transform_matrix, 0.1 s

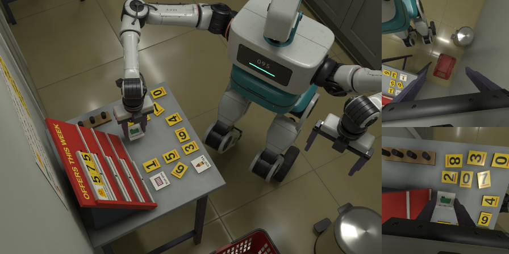R 522 -285 51, 6 -3 -100, -86 51 -7, 54. L 376 338 311, 0 0 -100, 0 100 0, 128. Camera 1073 293 1464, -42 -26 -87, -56 83 2
right matrix: -0.514 -0.856 0.062 0.522 -0.858 0.513 -0.032 -0.285 -0.004 -0.069 -0.998 0.051; gripper: 0.054
left matrix: -1.000 0.000 0.000 0.376 0.000 1.000 0.000 0.338 0.000 0.000 -1.000 0.311; gripper: 0.128

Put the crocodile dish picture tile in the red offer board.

right matrix: -0.282 -0.941 0.188 0.544 -0.958 0.267 -0.101 -0.287 0.045 -0.208 -0.977 0.080; gripper: 0.044
left matrix: -1.000 0.000 0.000 0.376 0.000 1.000 0.000 0.339 0.000 0.000 -1.000 0.311
